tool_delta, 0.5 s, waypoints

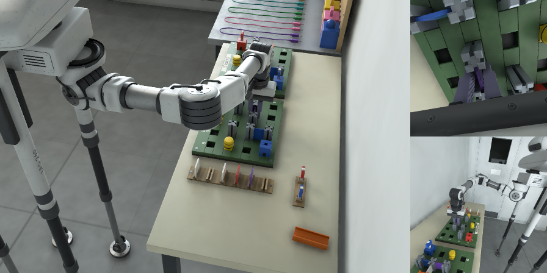R 159 935 1103, 0 100 0, -97 0 23, 15. Base. Camera 1807, 0 69 73, 100 0 0

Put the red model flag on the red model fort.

R512492457500500487500 B500500500
